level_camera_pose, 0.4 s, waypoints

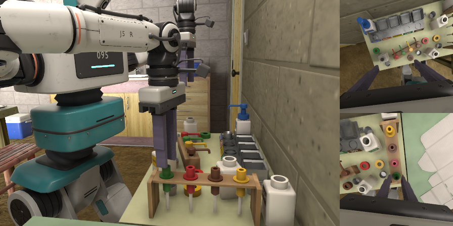R -15 225 517, 0 100 0, -44 0 -90, 34. L 61 92 908, 0 100 0, -26 0 -96, 128. Base. Camera 359, -1 23 97, 100 3 0
R496556379500600500456500410034 L515523477500600500474500404128 B500500500

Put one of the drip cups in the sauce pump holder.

R496563379500600500456500410012 L512527469500600500486500401082
